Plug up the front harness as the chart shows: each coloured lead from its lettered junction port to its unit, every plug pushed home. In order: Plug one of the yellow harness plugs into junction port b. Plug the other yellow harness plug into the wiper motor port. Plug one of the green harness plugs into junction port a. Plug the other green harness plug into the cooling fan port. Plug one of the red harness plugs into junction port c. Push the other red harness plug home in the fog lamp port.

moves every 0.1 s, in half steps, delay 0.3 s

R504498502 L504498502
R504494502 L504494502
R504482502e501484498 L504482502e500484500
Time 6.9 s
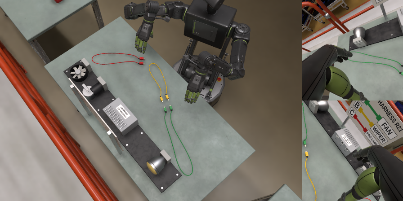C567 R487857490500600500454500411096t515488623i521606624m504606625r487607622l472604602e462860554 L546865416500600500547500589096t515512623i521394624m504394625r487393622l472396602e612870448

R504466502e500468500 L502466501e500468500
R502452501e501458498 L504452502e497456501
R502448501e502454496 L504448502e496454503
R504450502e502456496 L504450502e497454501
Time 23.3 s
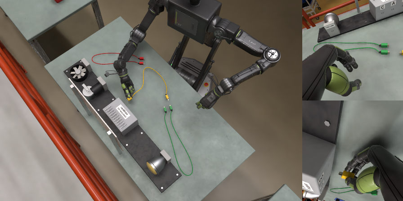C567 R454936441535502406504600504008t514534624i526555625m505558625r490543556l478542551e468919554 L564911419476595522569500573025t515473624i523433625m506434625r490460566l479461560e660857462

R493500497505500494500t506530486i494483492
R491500496504500495500
R491500496503500495500
R494498495503500495500
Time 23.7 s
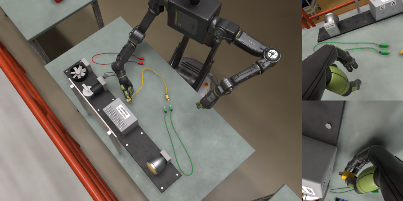C567 R452937439535505407509599508008t514534624i526555625m505558625r490543556l478542551e467917550 L564911419476595522569500573025t515473624i523433625m506434625r490460566l479461560e660857462

R494498495
R493500497503500499500
R493498497
R493498497501500498500
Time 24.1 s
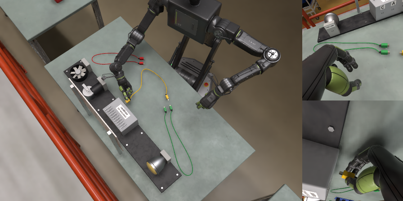C567 R451937438536506407513599511008t515534624i523556626m505558625r490543556l478542551e466915547 L564911419476595522569500573025t515473624i523433625m506434625r490460566l479461560e660857462

R493498497
R490498498
R490496498
R493496497
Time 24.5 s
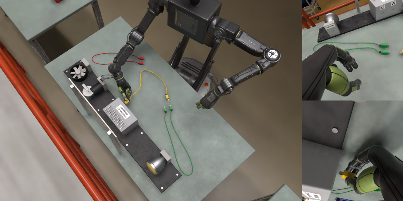C567 R449938436536507407514598512008t515534624i523556626m505558625r490543556l478542551e466913545 L564911419476595522569500573025t515473624i523433625m506434625r490460566l479461560e660857462

R493496497
R490494493
R488494492
R486494491
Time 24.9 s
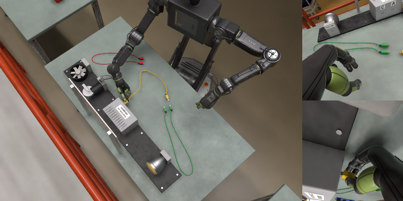C567 R448938435536507407514598513008t514534624i523556626m505558625r490543556l478542551e465912543 L564911419476595522569500573025t515473624i523433625m506434625r490460566l479461560e660857462

R487494490
R485494489
R484494488
R484494488
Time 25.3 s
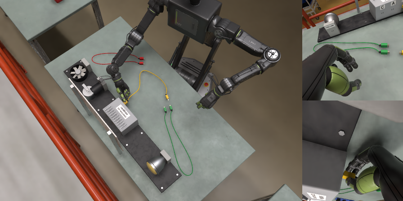C567 R447938435536507407514598513008t513534624i523556626m505558625r490543556l478542551e464911542 L565911419476595522569500573025t515473624i523433625m506434625r490460566l479461560e659857462

R484492488
R482492487t507528488i497484493
R497500501500500500500
hold
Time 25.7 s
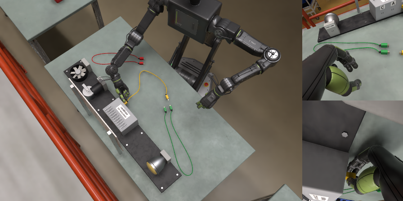C567 R446938434537507407514598514008t511535623i523556625m505559625r490543556l478542551e464909540 L565911419476595522569500573025t515473624i523433625m506434625r490460566l479461560e660857462

hold
hold
hold
hold
